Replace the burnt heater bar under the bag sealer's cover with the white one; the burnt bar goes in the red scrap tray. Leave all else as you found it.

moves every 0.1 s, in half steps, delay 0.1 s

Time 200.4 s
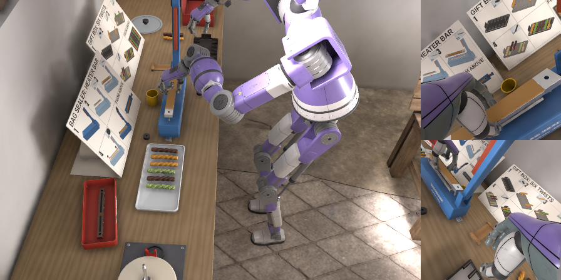C547 R496775675500600500408500462034t516522624i524571625m506571625r490540566e590721685 L468787584500600498600500496028t515476624i523433625m506432625r490459560e521741513

L500510500
L500512500
L502512501
L500512500
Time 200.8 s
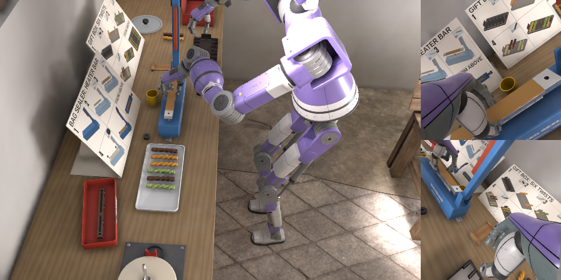C547 R496775675500600500408500462034t516522624i524571625m506571625r490540566e590721685 L469789584500600498600500496028t515476624i523433625m506432625r490459560e522742513

L500510500
L500510500t499493499r500499499
L500510500
L500512500
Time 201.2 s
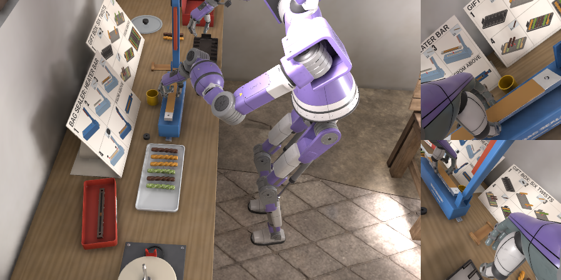C547 R496774675500600500408500462034t516522624i524571625m506571625r490540566e590721685 L469791584500600498600500496028t514476625i523433625m506432625r490458559e523743513

L500512500
L500512500
L500508500
hold
